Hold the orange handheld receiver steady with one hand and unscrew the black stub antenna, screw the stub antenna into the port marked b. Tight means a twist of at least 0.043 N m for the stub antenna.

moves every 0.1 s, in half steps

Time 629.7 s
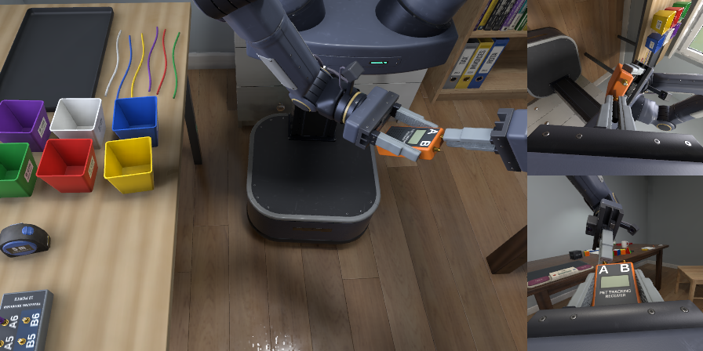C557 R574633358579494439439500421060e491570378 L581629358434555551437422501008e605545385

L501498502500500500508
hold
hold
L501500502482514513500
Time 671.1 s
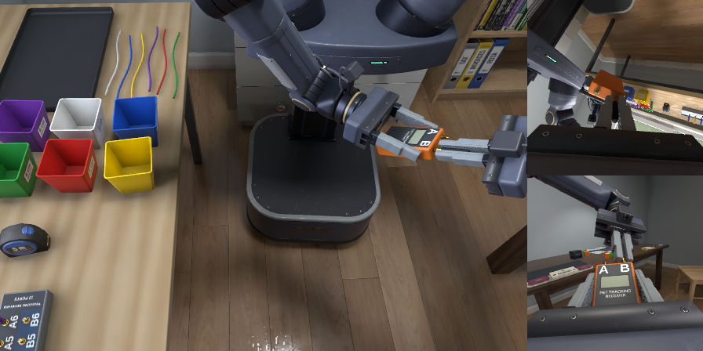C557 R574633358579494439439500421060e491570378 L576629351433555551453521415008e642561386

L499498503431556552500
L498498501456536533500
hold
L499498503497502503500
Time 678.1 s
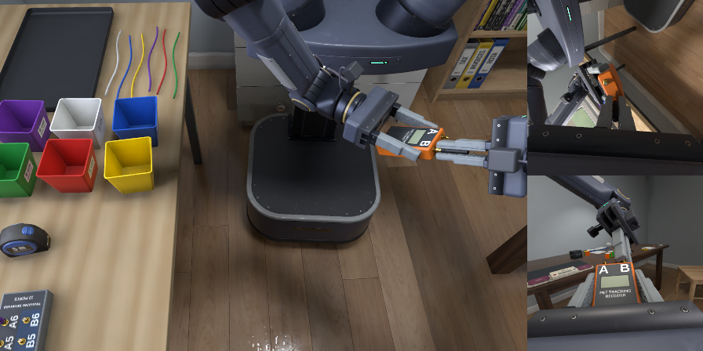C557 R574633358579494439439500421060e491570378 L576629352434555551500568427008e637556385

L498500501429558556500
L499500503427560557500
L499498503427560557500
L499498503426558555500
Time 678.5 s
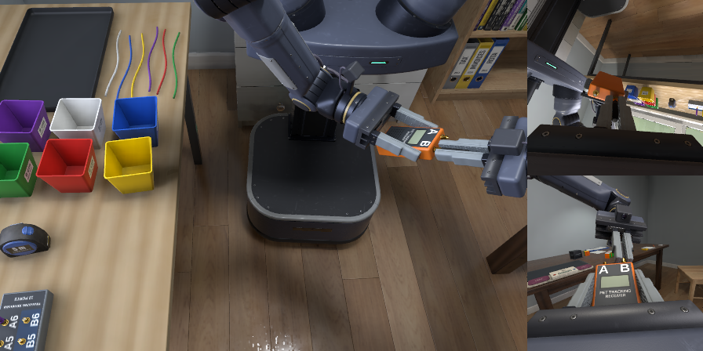C557 R574633358579494439439500421060e491570378 L576629352434555551446513417008e643562386

L499498503443546543500
L499498503470524522500
hold
hold
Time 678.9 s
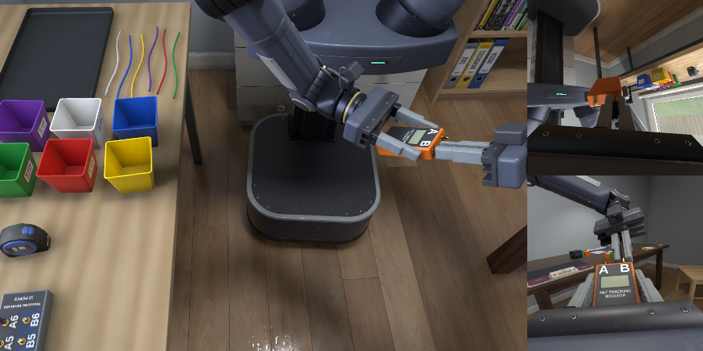C557 R574633358579494439439500421060e491570378 L576629352434555551431480431008e646564386

L499498503500500500510
L499500503500500500508
hold
hold
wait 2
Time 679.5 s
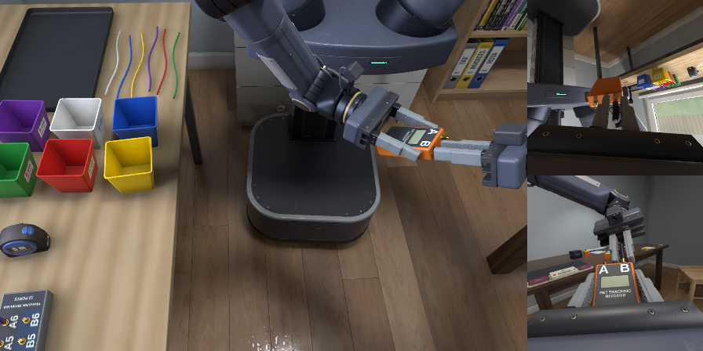C557 R574633358579494439439500421060e491570378 L576629352434555551431480431016e646564386

L498498501505496498500
L498498501530476478500
L499498503556454458500
L499498503570442447500
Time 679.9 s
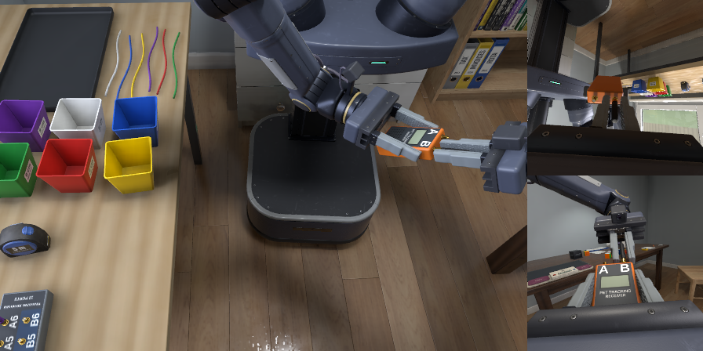C557 R574633358579494439439500421060e491570378 L576629351433555551442505418016e644562386

L499498503573440443500
L499498503573440443500
L499498503573440443500
L499498503574440445500
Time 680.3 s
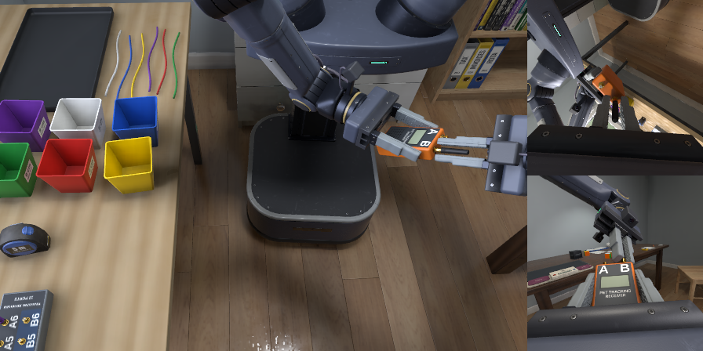C557 R574633358579494439439500421060e491570378 L576629352433555551494564423016e638557386

L498498501573438443500
L499498503573440443500
L499498503574440445500
L499500503576438444500
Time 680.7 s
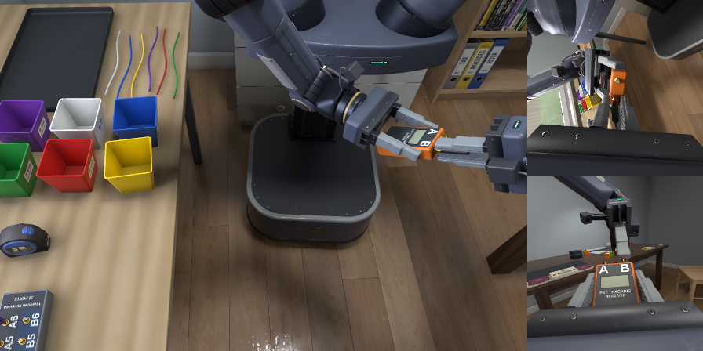C557 R574633358579494439439500421060e491570378 L576629352433555551550583477016e631553385

L499500503572440446500
L499498503571442444500e460488494
L499498503573442443500
L498498501572440446500
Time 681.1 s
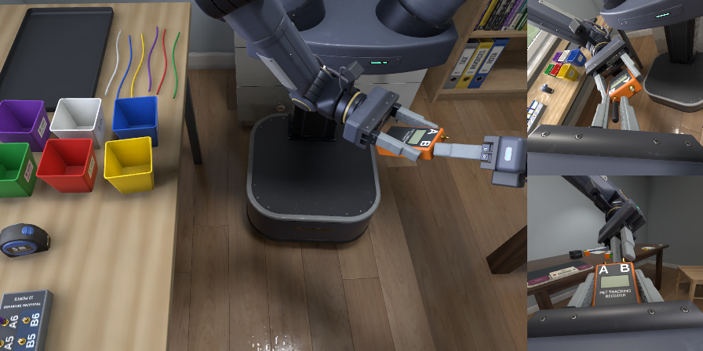C557 R574633358579494439439500421060e491570378 L575629352434555551575550543016e623550384

L501500502572440446500
L501498502573440443500
L499498503573440443500
L499498503573438443500
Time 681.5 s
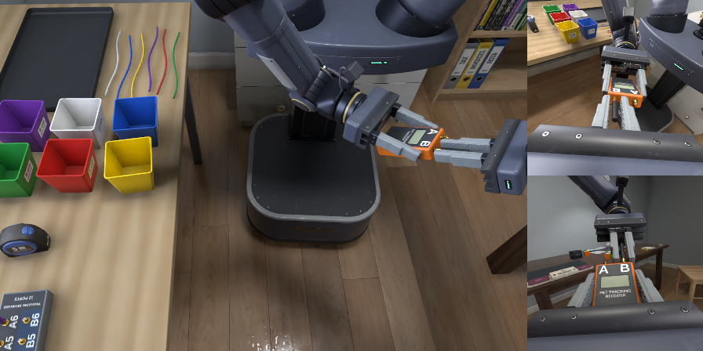C557 R574633358579494439439500421060e491570378 L576629351434555551554488583016e617548384

L499500503574438445500
L499500503572440446500
L499498503572442446500
L499498503572440446500
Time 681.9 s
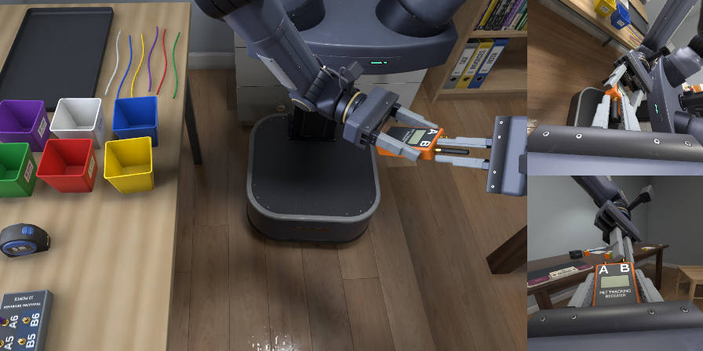C557 R574633358579494439439500421060e491570378 L576629352433555551499432573016e611548383

L499500503573440443500
L499498503575440442500
L500498500569444448500
L501500502543464468500
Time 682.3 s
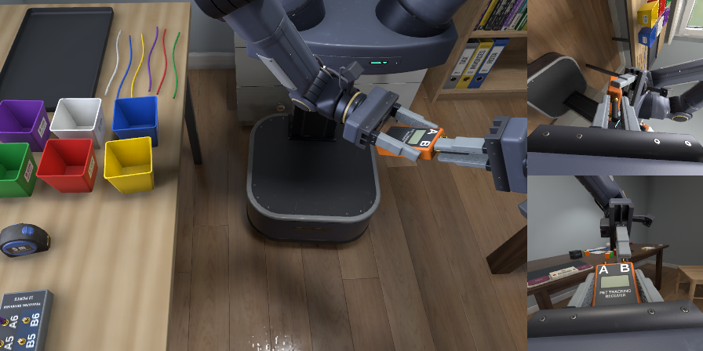C557 R574633358579494439439500421060e491570378 L576629351433555551447418519016e604548383

L499500503
Le490504498
L499498503500500500484
L499498503
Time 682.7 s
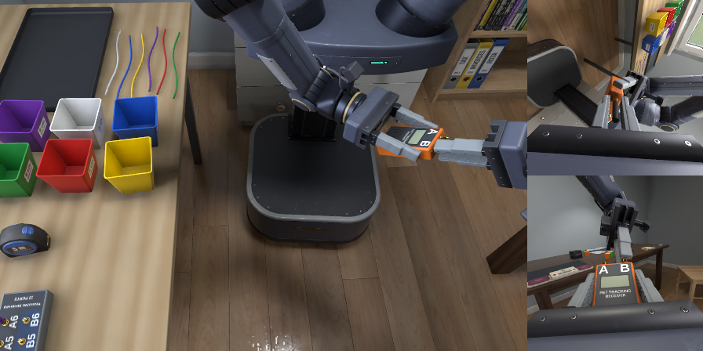C557 R574633358579494439439500421060e491570378 L575629352433555551441420509016e602549383

hold
hold
hold
hold
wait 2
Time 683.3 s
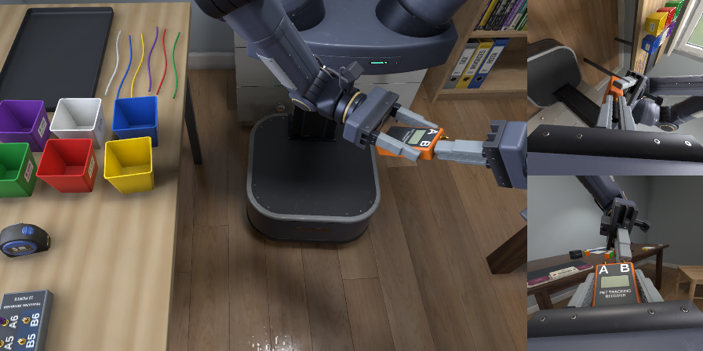C557 R574633358579494439439500421060e491570378 L575629352433554551441420509008e602549383

L501498502470524522500
L501498502441548544500
L501498502428558554500
L501500502431556552500
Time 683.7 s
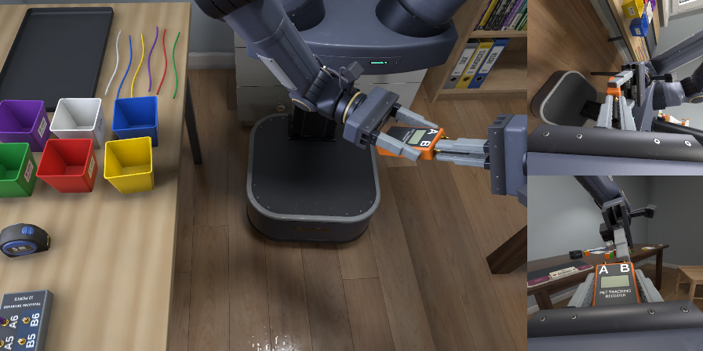C557 R574633358579494439439500421060e491570378 L576629352433555551477420555008e607548383

L499500503430558553500
L499498503428558554500
L501498502428558554500
L501500502430558553500
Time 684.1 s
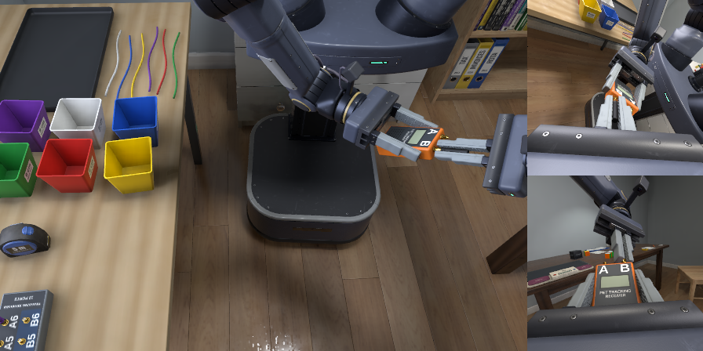C557 R574633358579494439439500421060e491570378 L575629352433554551533461586008e614548384

L501498502431558552500
L499498503430556553500
L499498503430556553500
L499498503428558554500
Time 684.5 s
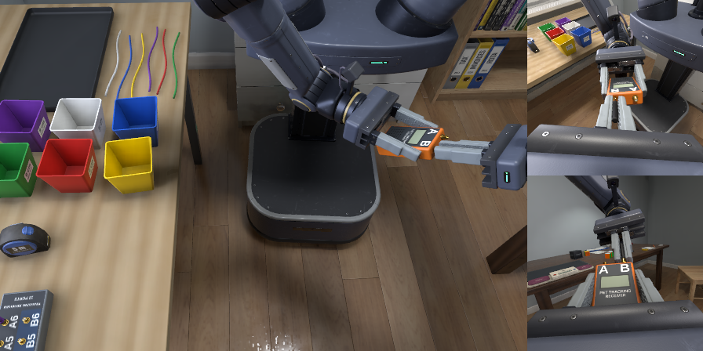C557 R574633358579494439439500421060e491570378 L575629352433554551567515573008e620549384

L500500500428558554500
L501500502430556553500
L501500502430558553500
L499498503429556551500
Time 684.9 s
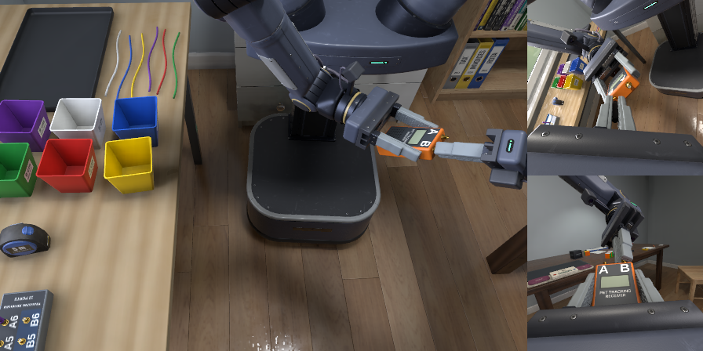C557 R574633358579494439439500421060e491570378 L576629352433554551567573510008e627551385

L498498501429556551500e522510501
L499498503430556553500
L498500501430558553500
L501500502430558553500
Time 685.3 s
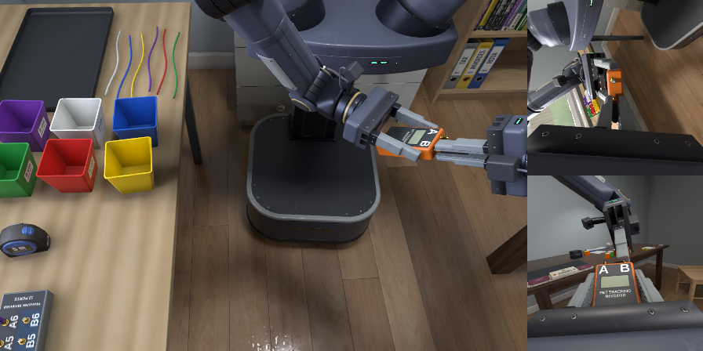C557 R574633358579494439439500421060e491570378 L575629352434555551526581447008e633554385

L499498503428558554500
L499498503430556553500
L499498503430556553500
L498498501433554552500
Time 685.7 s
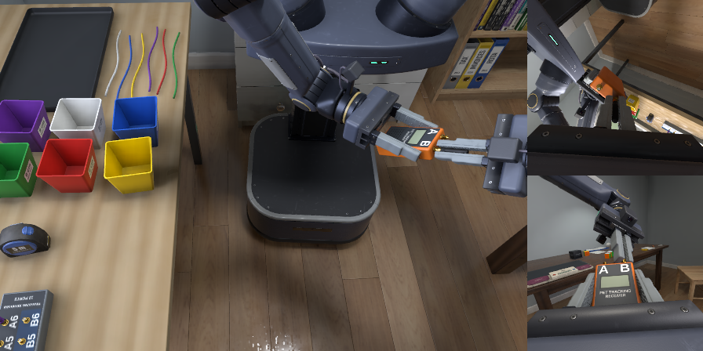C557 R574633358579494439439499421060e491570378 L576629352433555551471543415008e639558386

L499498503511490491500
hold
hold
hold
hold
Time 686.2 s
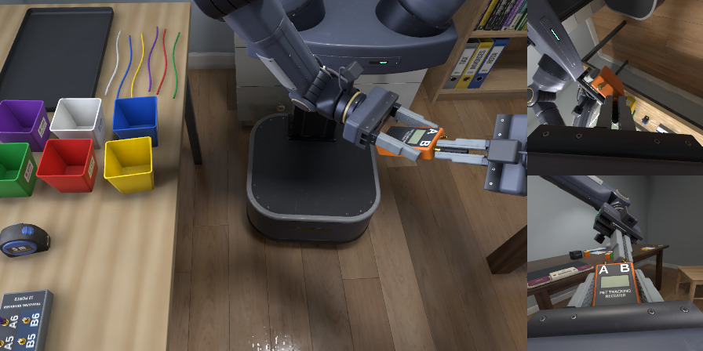C557 R574633358579494439439500421060e491570378 L576629352434555551483555418008e638557386

L498498501469526525500
L498498501443548545500
L499498503446544541500
L499498503462530528500
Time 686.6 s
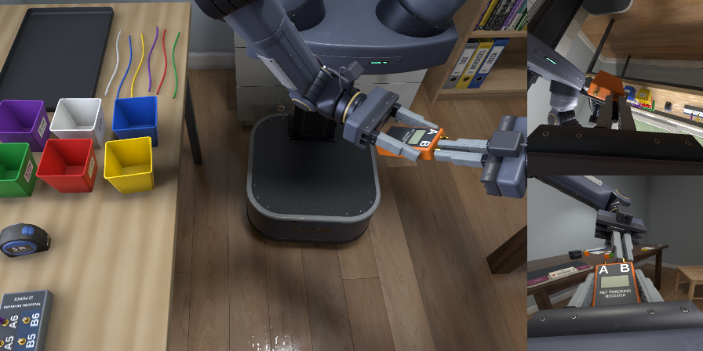C557 R574633358579494439439499421060e491570378 L575629352434555551456527414008e642560386

L499498503477518517500
L499498503485512511500
L499498503492506506500
hold
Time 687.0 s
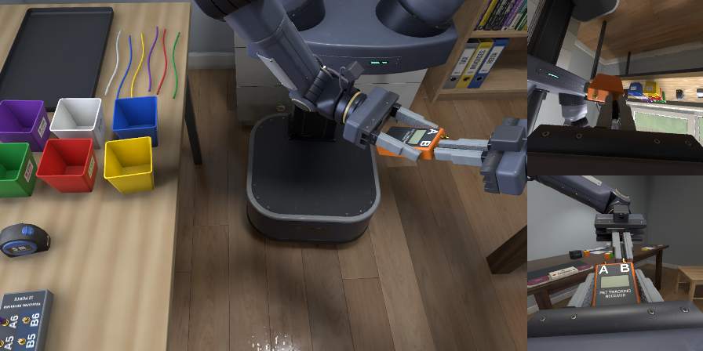C557 R574633358579494439439499421060e491570378 L575629352434555551444508418008e643561386

hold
L499498503500500500512
hold
hold
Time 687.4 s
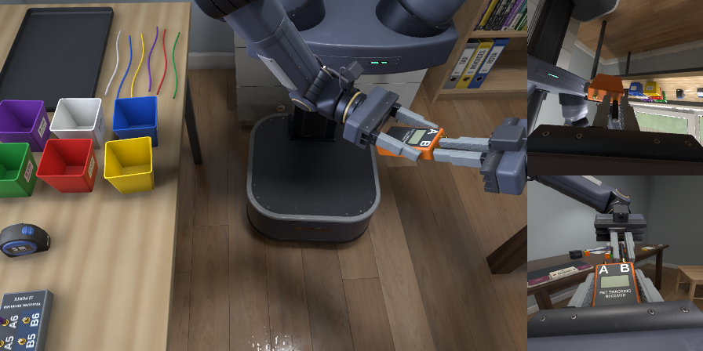C557 R574633358579494439439500421060e491570378 L575629352434555551443508418020e643561386

hold
hold
hold
L512490492500500500504
L526476480500500500505
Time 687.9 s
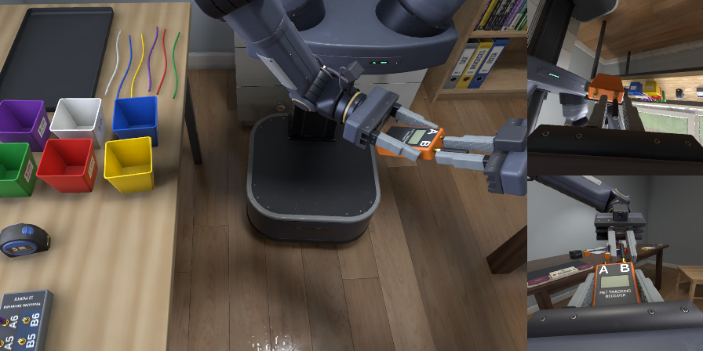C557 R574633358579494439439500421060e491570378 L577628350434555551443508418025e643562386

R496504500505500502500 L544460467
R493512499511498506500 L553446461
R489520496521498508500 L542430471
R487526495526496510500 L522422486
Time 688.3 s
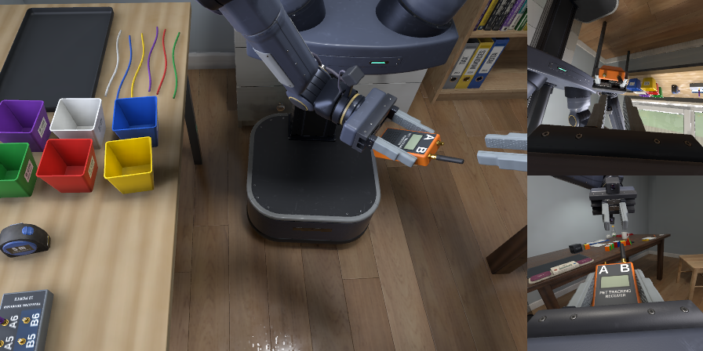C557 R573637357580504440440506420060e489567379 L587616343433555551444508418025e643561386

R483530497532496512500 L507432497
R480530494534498513500 L501454502500500500503
R475528494535500515500 L499476503
R471524493535500515500
